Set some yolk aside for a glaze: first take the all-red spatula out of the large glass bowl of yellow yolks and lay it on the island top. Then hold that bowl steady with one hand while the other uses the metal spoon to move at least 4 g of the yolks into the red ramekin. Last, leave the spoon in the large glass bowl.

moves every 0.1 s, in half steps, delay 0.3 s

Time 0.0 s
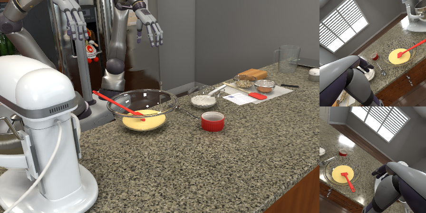C523 R422544533501600499562499422105t516488636i528615637m506616638r482616634 L483566598500600500437499578105t517512636i528385637m505384638r482384634

hold
R509508498499504502500t500506501i499494501m500494500r501494500
R524520496498508506500t500511501i499489501m500488500r501488500
R543538494496514513500t500511501i499487500m500488500r501488500
R560554492495520517500t500512500i499489500m500488500r501489500
R571564491493524519500t500511500i499490500m500488500r501489500
R576570489492528521500t500511500i499489500m500488500r501488500
R576570489491528523500t500512500i499490500m500488500r501489500
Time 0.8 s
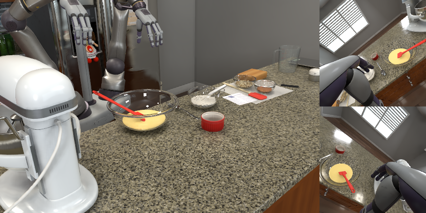C523 R428550532494600498556502417088t517499637i527602638m505604638r483604634 L483566598500600500437500578105t517512636i528385637m506384638r482384634

R576568489492526521500t500511500i499490500m500488500r501488500
R578570489492526521500t500510500i499489500m500488500r501488500
R576570489492526521500t500509500i499488500m500488500r501488500
R576570489492526521500t500509500i499492500m500495500r500494500
R579568487492526521500t500509500i499493500m500495500r501494500
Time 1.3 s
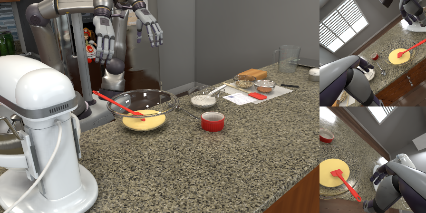C523 R448569528473596496532505405054t517516637i526587638m505586638r485587634 L483566598500600500437500578105t517512636i528385637m505384638r482384634

R579570487494526521500t500503499i500496499m500497499
R574572488494526521500t501513496i499489497m500492498
R549578489493520519500t500501500i500498500m500499500
R514584494494514513500t501509498i500495499m500498499
R486574498t499495502i500505501m500502501
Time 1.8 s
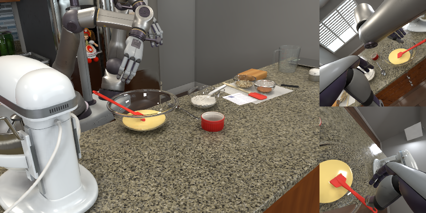C523 R468588525454589500506503400031t517527637i525574638m506575638r486575634 L483566598500600500437500578105t517512636i528385637m506384638r482384634

R479554500t500497501
R481530501
R492512500500500500500
Rt500499500
hold
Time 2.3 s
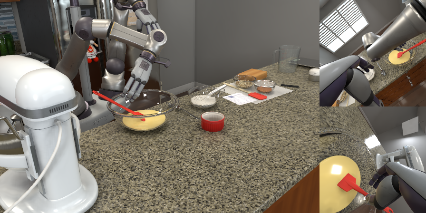C523 R469607524447585501498500400027t517530637i524574638m506574638r486575634 L483566598500600500437499578105t517512636i528385637m506384638r482384634

Rt500501500i500501500r500499500
R498506499t500502500i500501500
R492514498t500506499i500498500m500498500
R488520497t500501500i500500501m500499500
R486522498t500504499i500497500m500498500
R484524497t500497501i500499500m500501500
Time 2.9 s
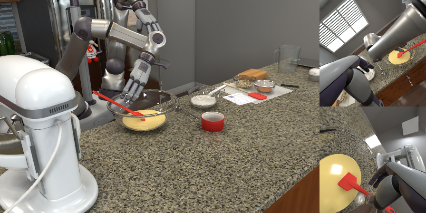C523 R468608524447585501497500400028t517530637i525575638m506574638r486574634 L483566598500600500437499578105t517512636i528385637m505384638r482384634

R485524496
R487524496500498500500m500501500
R488522497
R490514499
hold
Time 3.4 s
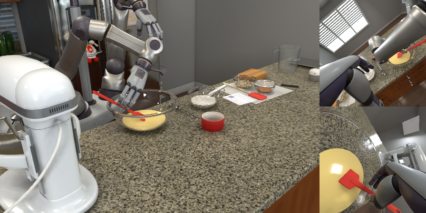C523 R464614523447585501497500400025t517531637i524573638m505573638r486574634 L483566598500600500437499578105t517512636i528385637m505384638r482384634

hold
Rt500502500r500499500
R500500500t500506500i500495500m500495500r501494500
hold
Rt500506500m500495500r501494500
Rt500505500i500495500m500495500r501494500
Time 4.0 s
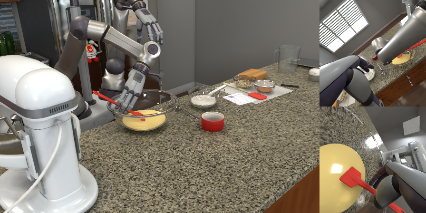C523 R462617523447585501498500400026t517530637i524573638m506573638r486574634 L483566598500600500437499578105t517512636i528385637m505384638r482384634

Rt500505500i500495500m500495500r501494500
Rt500505500i500495500m500495500r501494500
Rt500500499i500495500m500495500r500499499
Ri500497500m500495500
Rt500504499i500499500m500500499r500498499
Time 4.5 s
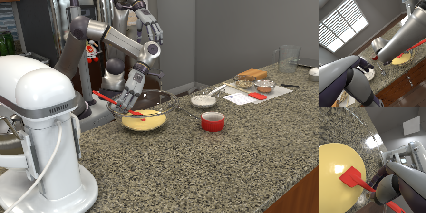C523 R462617523447585501498500400011t517538637i524565638m505565638r487565634 L483566598500600500437499578105t517512636i528385637m506384638r482384634

Rt500511498i500498499m500500499r500499500
Rt501516496i500495498m500499499r500499500
Rt501516495i499492497m500497499r500498499
Rm500496498r500497499
Rt500513496i499491497m500495498
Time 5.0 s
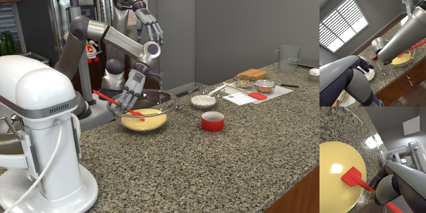C523 R462617523447585501498500400008t517538637i523563638m505563638r487563634 L483566598500600500437499578105t517512636i528385637m506384638r482384634

hold
Rm500496498
hold
hold
hold
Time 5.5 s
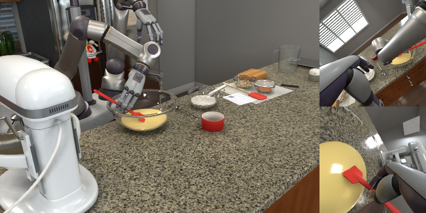C523 R462617523447585501498500400005t518541637i523563638m505562638r487562634 L483566598500600500437499578105t517512636i528385637m505384638r482384634

R502490499500500494500
R504480495499500487500
R506468493500500479500
R506460493499500475500
R502448492498500470500
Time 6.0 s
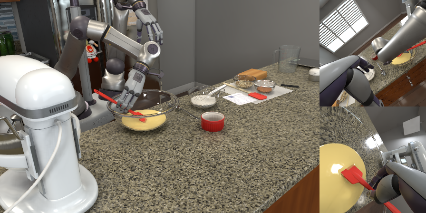C523 R462616523448586501498500400005t517541637i523563638m506562637r487562633 L483566598500600500437499578105t517512636i528385637m505384638r482384634

R498442487499500468500
R496438478501500469500
R499444466500502471500
R505466445500502479500
R513490427499504487500
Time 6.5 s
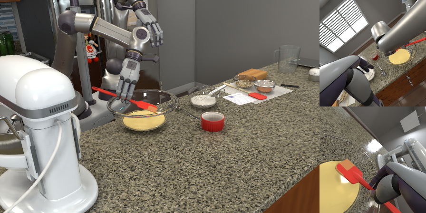C523 R464605521470595500498500400005t518541637i523563638m506562637r487562633 L483566598500600500437499578105t517512636i528385637m506384638r482384634

R517502418498504491500
R518502416498504491500
R517502418498504491500
R517504418498504491500
R517506418498504491500
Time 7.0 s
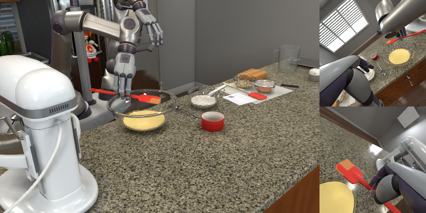C523 R467597505487599501496500400005t518541637i523563638m506562637r487562633 L483566598500600500437500578105t517512636i528385637m506384638r482384634

R515516419498502493500
R511538432497502495500t499513496i499491497m500497499
R507558446
R506568452
R503572455
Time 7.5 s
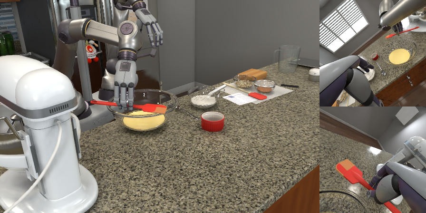C523 R472599482495600501492501400005t518541637i523563638m505562637r487562633 L483566598500600500437500578105t517512636i528385637m506384638r482384634

R501566467
R502558480
R502554492
R501552498
R500542500
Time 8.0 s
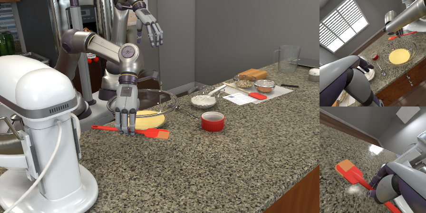C523 R473616469495600501492500400005t517541637i523563638m505562638r487562634 L483566598500600500437500578105t517512636i528385637m506384638r482384634

R501536498
R500526500
R500520500
R500510500
hold
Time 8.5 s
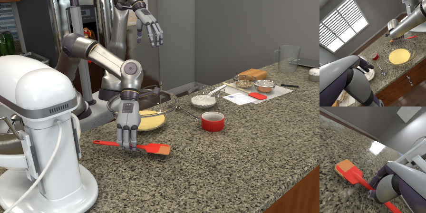C523 R473628468496600500492500400005t517541637i523563638m505562638r487562634 L483566598500600500437499578105t517512636i528385637m505384638r482384634

hold
hold
Rt499507498i500495498m500499499
Rt500499500i500500501m500499500r500499500
Ri500501500m500501500r500501500
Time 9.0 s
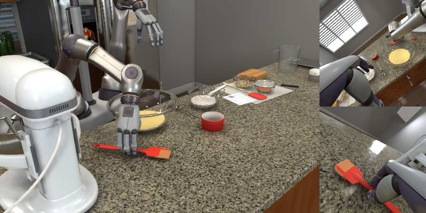C523 R473632468496600500492500400005t517541637i523563638m506562638r487562634 L483566598500600500437499578105t517512636i528385637m506384638r482384634

Rt500499500i500502500m500502500r500502500
Rt500499500i500502499m500503500r500503500
Rt500498500i500503500m500503500r500504500
Rt500492499i501508499m500508500r499508500
Rt499491499i501508499m500509500r499509500
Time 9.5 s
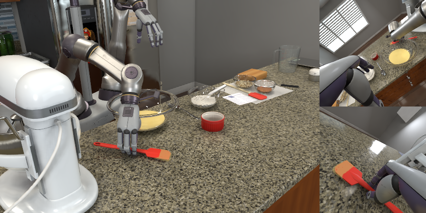C523 R473632468496600500492500400009t517538638i524564639m505563638r487563634 L483566598500600500437499578105t517512636i528385637m506384638r482384634

Rt499493499m500507500r499507500
Ri500502500
hold
hold
hold
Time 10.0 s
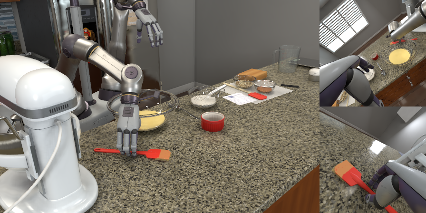C523 R473632468496600500492500400027t517530637i524573638m506573638r486573634 L483566598500600500437499578105t517512636i528385637m506384638r482384634

hold
hold
hold
R500492500
R500474500
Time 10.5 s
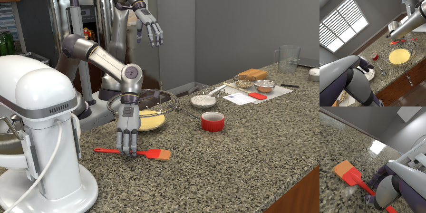C523 R473632468496600500492500400028t516529636i524574638m506574638r486574634 L483566598500600500437499578105t517512636i528385637m506384638r482384634

R499456502
R501444502500498500500
R508436509498496499500
R520436516496494499500
R537438531494488498500
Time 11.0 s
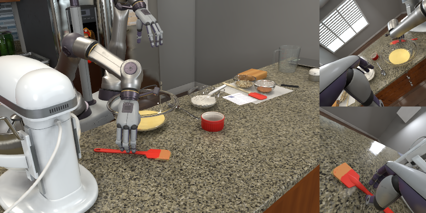C523 R473628468496600500492500400028t516529636i524574638m506574638r486574634 L483566598500600500437499578105t517512636i528385637m506384638r482384634

R550442544491484495500
R556440550489482495500
R560440551488480497500
R562440551488480497500
R560442551489480495500
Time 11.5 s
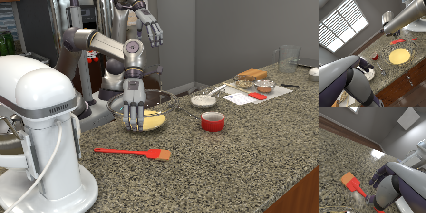C523 R481610475498600495501495400028t516529636i524574638m506574638r486574634 L483566598500600500437499578105t517512636i528385637m505384638r482384634

R560442553489480495500
R560442553489480495500
R564456554489480495500
R567482555489478495500
R569508557487478494500
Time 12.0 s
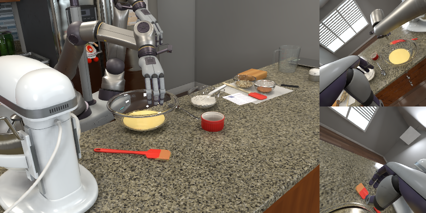C523 R498593488504599484519484403028t516529636i524574638m506574638r486574634 L483566598500600500437499578105t517512636i528385637m506384638r482384634

R567530557488478492500
R567544557488478492500
R567548555487478494500
R567548555487478494500
R566548554489478495500
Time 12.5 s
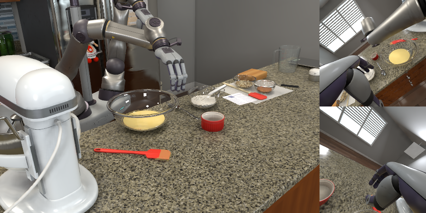C523 R516590503513596475536472411028t516529636i524574638m506574638r486574634 L483566598500600500437499578105t517512636i528385637m505384638r482384634

R564550554489478495500
R560554551489480495500
R543554537491484495500
R524548519
R509534505
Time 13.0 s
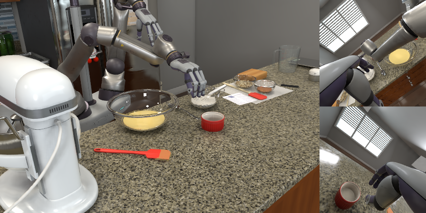C523 R534603518523592467552460424028t516529636i524574638m505574638r486574634 L483566598500600500437499578105t517512636i528385637m506384638r482384634

R502514501501498498500
hold
hold
hold
R501512496
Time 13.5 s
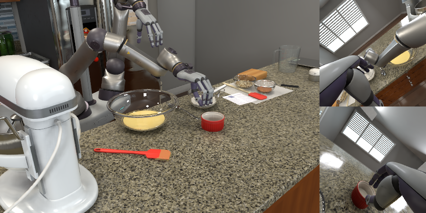C523 R541614524527590466556456430028t516529636i524574638m506574638r486574634 L483566598500600500437499578105t517512636i528385637m506384638r482384634

R501526496
R501534496
R501532496
R502534494
R502534494
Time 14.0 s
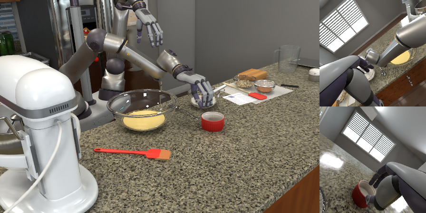C523 R541617523527590466556456430028t516529636i524574638m506574638r486574634 L483566598500600500437499578105t517512636i528385637m506384638r482384634

R501534496
R501528498
R501518498
hold
hold
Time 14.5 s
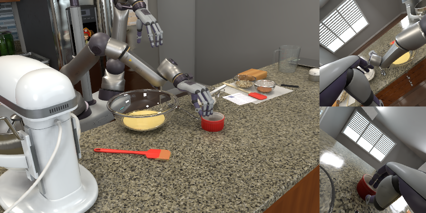C523 R541626522527590466556456430028t516529636i524574638m506574638r486574634 L483566598500600500437499578105t517512636i528385637m506384638r482384634

hold
Rt500504500i500496500m500495500
hold
Ri500496500m500495500
Rt500503500i500495500m500495500
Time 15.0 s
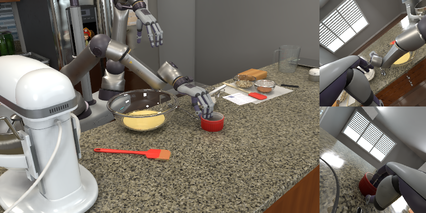C523 R541628522527590466557456430028t516529636i524574638m505574638r486575634 L483566598500600500437499578105t517512636i528385637m506384638r482384634

Rt500503500m500495500
Ri500495500m500495500
Rt500503500i500495500m500495500
Rt500503500i500495500m500495500
Rt500503500i500495500m500495500
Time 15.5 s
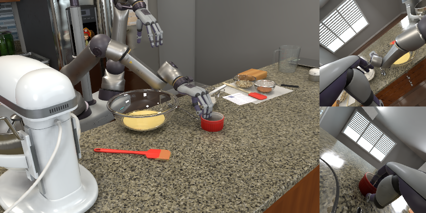C523 R541628522527590466557456430017t517533636i524568638m505567638r486575634 L483566598500600500437499578105t517512636i528385637m505384638r482384634

Rt500503500i500495500m500495500
Rt500503500i500499500m500496500
Rt500499500i500499499m500499499
Rt500504499i500496499m500499499r500499500
Rt501509497i499493498m500498498
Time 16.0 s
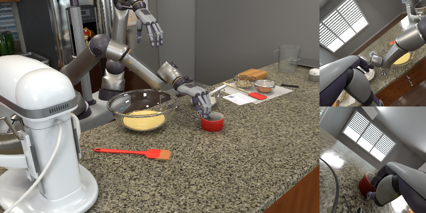C523 R541628522527590466556456430006t517538636i523561638m505559638r486574634 L483566598500600500437499578105t517512636i528385637m506384638r482384634

Rt501512496i499492497m500496498r500498500
hold
Rm500496498r500498499
Rt501511497r500498499
hold
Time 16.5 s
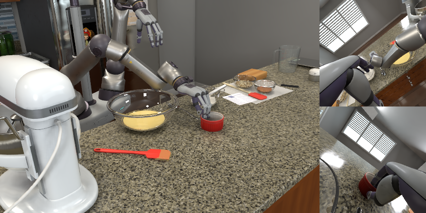C523 R541628522527590466556456430002t517539636i523559638m506558638r486574634 L483566598500600500437499578105t517512636i528385637m505384638r482384634

Rr500499500
hold
hold
hold
hold
